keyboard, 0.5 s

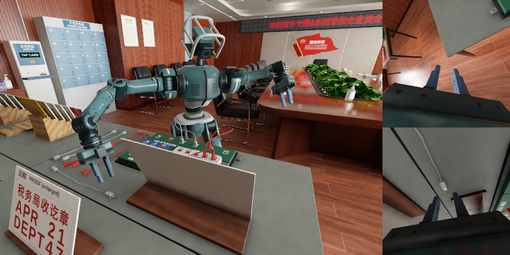R -323 429 561, 30 93 -23, 55 3 83, 33. L 482 244 894, 9 77 -63, -34 62 71, 30. Base. Camera 512, 0 38 92, 100 1 0

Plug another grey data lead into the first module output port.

R> a5 f10 s2 i1 e6 l1
